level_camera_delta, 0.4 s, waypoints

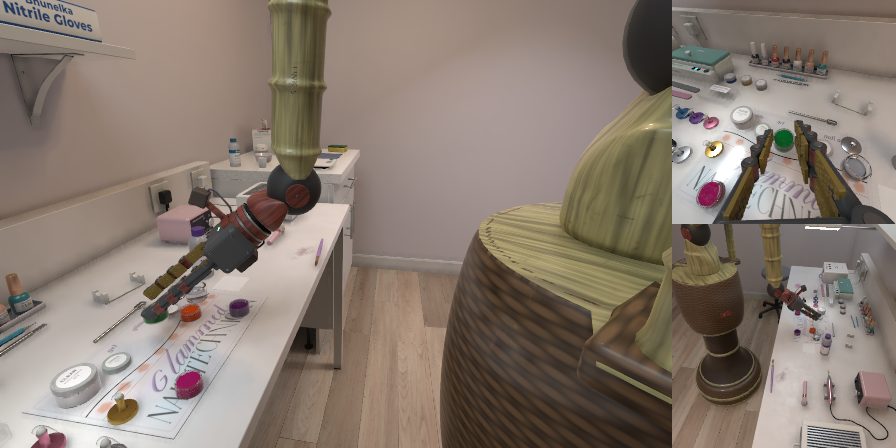R -276 297 462, -77 62 -15, -21 -1 98, 34. Camera 373, 0 34 94, 100 0 0

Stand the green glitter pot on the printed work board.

R521536496500499500495
